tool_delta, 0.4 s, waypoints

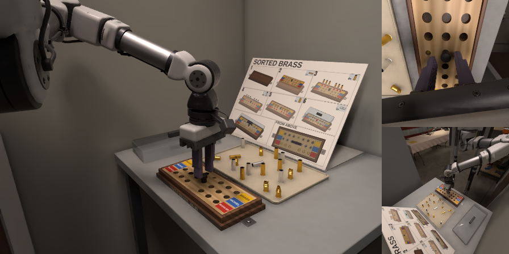R 11 316 620, -4 100 1, -68 -2 -74, 30. Base. Camera 374, -2 32 95, 100 6 0

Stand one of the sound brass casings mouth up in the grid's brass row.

R491439483497487465492 B500500500
